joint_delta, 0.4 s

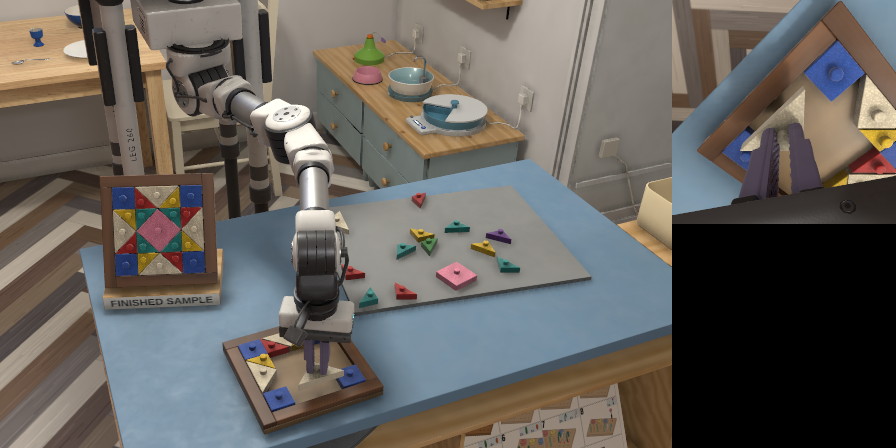R joints -19 96 103 40 76 87 10, 938 -7 73, -1 1 -100, -50 -87 0, 11. Torso joints 676. Base. Camera 1786 -343 936, -77 33 -54, 39 92 1

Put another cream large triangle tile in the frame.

R504493502494503493501489 B500500500
